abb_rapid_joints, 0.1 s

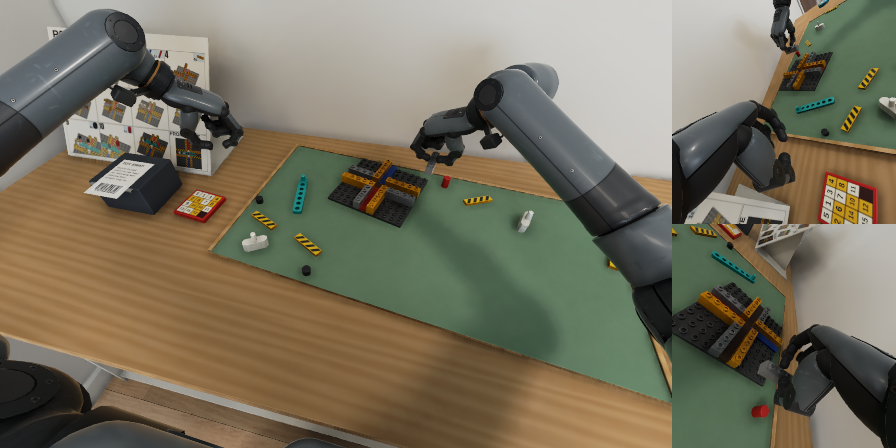R joints 64 35 -40 77 74 -68 -28, 711 -56 77, 18 -2 -98, 38 92 5, 3, tips 17 31 107, 25 57 109, 6 44 65, -13 41 59. L joints 36 82 -18 95 108 -75 -33, 577 378 124, 1 0 -100, -62 79 0, 7, tips 17 -30 107, 25 -63 109, 6 -44 75, -13 -40 67. Torso joints 503. Base. Camera 127 19 457, 66 16 -73, 24 -97 0
T_ROB_R: MoveAbsJ [63.6,34.7,-39.7,77.2,73.7,-68.3,-27.7], vmax, fine, tool0;
T_ROB_R: g_MoveTo 2.7;
T_ROB_R: Set_thumb [16.9,31.2,107.3];
T_ROB_R: Set_index [24.8,57.0,109.0];
T_ROB_R: Set_middle [5.6,43.7,65.3];
T_ROB_R: Set_ring [-13.4,41.4,58.6];
T_ROB_L: MoveAbsJ [36.0,82.3,-17.8,95.3,107.9,-75.0,-32.9], vmax, fine, tool0;
T_ROB_L: g_MoveTo 7.2;
T_ROB_L: Set_thumb [17.4,-29.6,107.3];
T_ROB_L: Set_index [25.4,-62.6,108.6];
T_ROB_L: Set_middle [5.6,-44.0,74.6];
T_ROB_L: Set_ring [-13.1,-39.9,66.6];
Set_torso [502.6];
Set_base [0.0,0.0,0.0];

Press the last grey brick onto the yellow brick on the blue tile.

T_ROB_R: MoveAbsJ [66.0,29.6,-43.7,74.2,69.1,-64.2,-21.2], vmax, fine, tool0;
T_ROB_R: g_MoveTo 0.0;
T_ROB_R: Set_thumb [18.1,34.2,105.9];
T_ROB_R: Set_index [23.8,53.1,106.9];
T_ROB_R: Set_middle [5.6,43.7,66.0];
T_ROB_R: Set_ring [-13.2,41.5,58.6];
T_ROB_L: Set_thumb [17.5,-29.8,107.3];
T_ROB_L: Set_index [25.1,-62.6,108.5];
T_ROB_L: Set_middle [5.6,-43.4,74.3];
T_ROB_L: Set_ring [-13.2,-39.9,66.7];
